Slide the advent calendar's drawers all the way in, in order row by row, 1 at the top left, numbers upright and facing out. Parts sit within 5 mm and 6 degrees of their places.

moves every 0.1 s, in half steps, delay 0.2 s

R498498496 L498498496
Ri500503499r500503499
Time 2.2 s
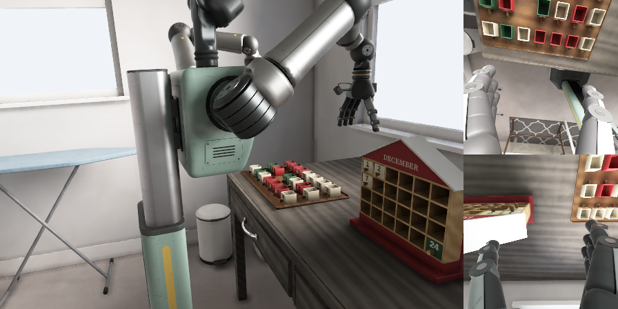C514 R608546514501600500468500595126t500425645i523574647m500574647r477574647e572465448 L526547601500600500531500405126t500576645i523426647m500426647r477426647e452460592

Ri500511495r500511495
Ri500517491r500517491
Ri500520489r500520489
hold
Ri500513490r500513490
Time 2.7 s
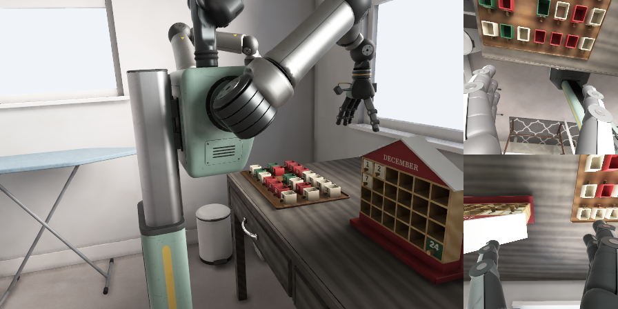C514 R608546514501600500468500595126t500425645i523589640m500574647r477589640e572465448 L526547601500600500531500405126t500576645i523426647m500426647r477426647e452460592

Ri500507494r500507494
Ri500504497r500504497
Ri500505495r500505495
R499502497t500504500i500504496m500496500r500504496
R499506497t500507500m500493500
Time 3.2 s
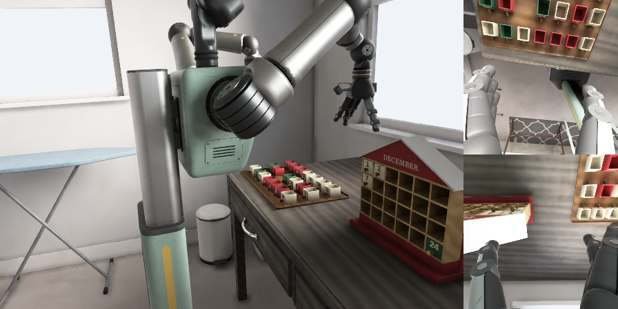C514 R608546514501600500468500595126t500424645i523599632m500574647r477599632e572465448 L526547601500600500531500405126t500576645i523426647m500426647r477426647e452460592

Rt500510500m500490500
Rt500511500m500490500
Rt500510500m500489500
Rt500508500m500489500
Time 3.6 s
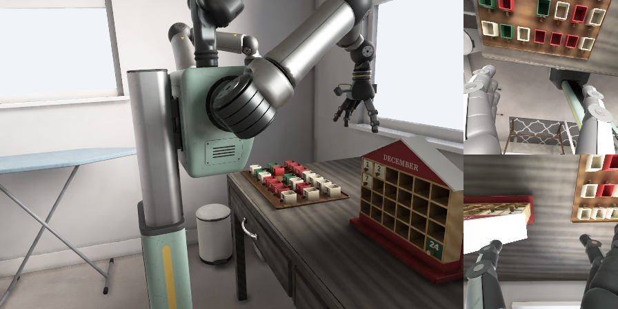C514 R609547515501600500468500595115t500432645i523602629m500565647r477602629e572466448 L526547601500600500531500405126t500576645i523426647m500426647r477426647e452460592

R497500498t500506499m500489499
Rt500506499m500489499
Rt500506500m500489500
R498492496t500507500m500489500 L499492497
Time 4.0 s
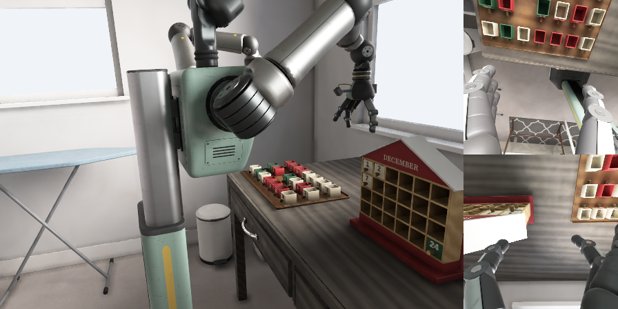C514 R608547515501600500468500595095t500441646i523602629m500554647r477602629e572466448 L526547601500600500531500405126t500576645i523426647m500426647r477426647e452460592

R498480496t500508500m500488500e501484503 L498480499e504482501
R498464496t500509500m500488500e501466503 L497464498e504464501
R498452496t500509500m500488500e499458504 L498450496e504454501
R498446496t500509500m500488500e495456507 L498446496e504454498
